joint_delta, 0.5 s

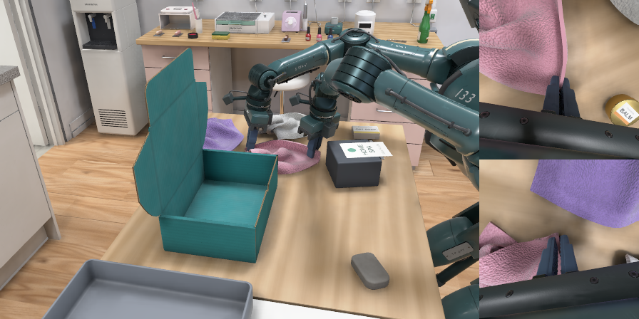R joints 98 24 -105 69 -83 72 -158, 605 -138 818, 17 7 -98, 37 -93 0, 7. L joints 115 -7 -117 86 111 -57 47, 424 -118 824, 15 -11 -98, -62 -79 -1, 3. Torso joints 256. Base. Camera 369 949 1411, 21 -84 -50, -97 -22 -3

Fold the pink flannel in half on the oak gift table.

R499500501502499501502494 L500501502500500498500497 T553 B500500500
